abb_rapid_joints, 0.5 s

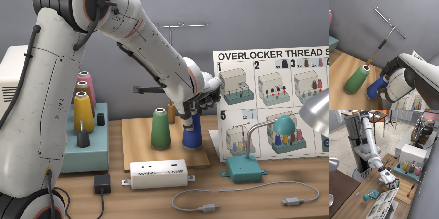R joints 20 22 112 114 21 -137, 738 -155 92, 35 -1 -94, 94 -2 35, 37, tips 21 35 177, 34 93 178, 9 94 178, -14 57 93, -30 55 84. Torso joints 470. Base. Camera -580 -394 746, 88 21 -43, 23 -97 -1
MoveAbsJ [20.2,21.6,111.6,114.1,20.9,-136.8], vmax, fine, tool0;
g_MoveTo 37.1;
Set_thumb [21.1,35.3,176.6];
Set_index [33.8,93.0,178.2];
Set_middle [8.6,94.4,178.0];
Set_ring [-13.8,57.4,93.0];
Set_little [-30.0,55.5,83.9];
Set_torso [469.9];
Set_base [0.0,0.0,0.0];

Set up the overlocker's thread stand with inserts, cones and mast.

MoveAbsJ [21.1,19.6,110.0,98.2,22.1,-123.1], vmax, fine, tool0;
g_MoveTo 18.0;
Set_thumb [23.1,52.2,172.7];
Set_index [32.7,85.1,176.2];
Set_middle [8.2,88.9,175.2];
Set_ring [-13.7,57.3,85.0];
Set_little [-28.9,57.0,78.2];
Set_base [-0.2,0.0,0.0];
